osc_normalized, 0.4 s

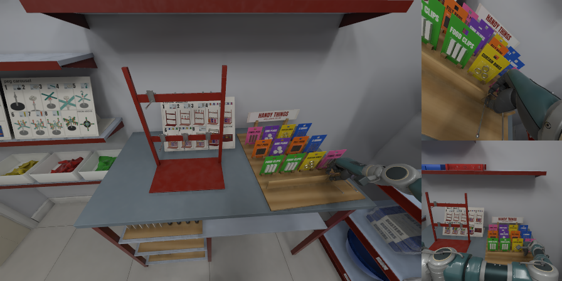R 439 -603 62, 23 0 -97, 97 -3 23, 4, tips 15 33 125, 16 60 126, 6 44 74, -10 40 66, -21 39 59. Base. Camera 136 -20 572, 77 -12 -62, -16 -99 0

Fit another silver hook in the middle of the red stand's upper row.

[-0.001, -0.001, 0.034, 0.000, 0.000, 0.000, 1.00, 0.007, 0.064, -0.020, 0.014, -0.063, -0.021, 0.001, 0.001, -0.025, 0.000, -0.001, -0.027, -0.002, 0.000, -0.019, 0.000, 0.000, 0.000]
